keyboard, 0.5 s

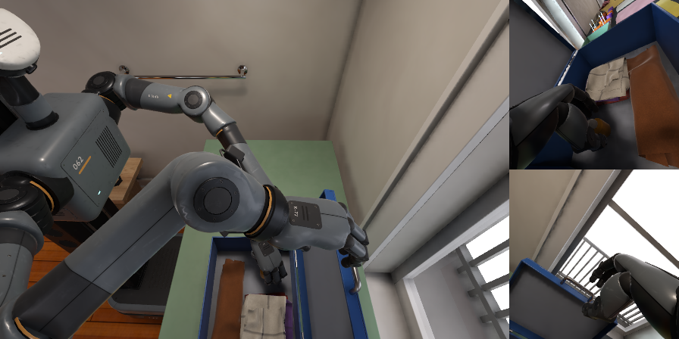R 99 369 166, 26 97 -1, 97 -26 -3, 40, tips 17 19 123, 26 75 125, 6 75 124, -15 75 121. L 14 771 260, 1 100 -1, -50 1 87, 44, tips 16 -16 124, 26 -77 125, 6 -77 125, -15 -77 121. Base. Camera 825, -2 76 65, 100 2 0

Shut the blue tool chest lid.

L> a1 r43
